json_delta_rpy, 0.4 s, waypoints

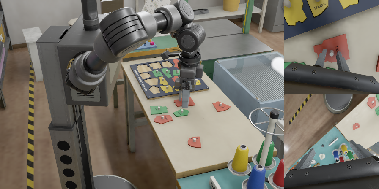R 439 -295 434, 0 0 -100, 13 99 0, 110. L 458 305 23, -1 0 -100, 98 -18 -1, 32. Base. Camera 384 -1244 1033, -9 84 -54, 100 10 -1

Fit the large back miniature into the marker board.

{"right": {"position": {"x": -0.3, "y": 0.2, "z": 0.2}}, "left": {"position": {"x": -0.1, "y": 0.0, "z": -5.5}, "rotation": {"roll": 0.1, "pitch": -0.7, "yaw": 0.0}, "grip": 0.00}}
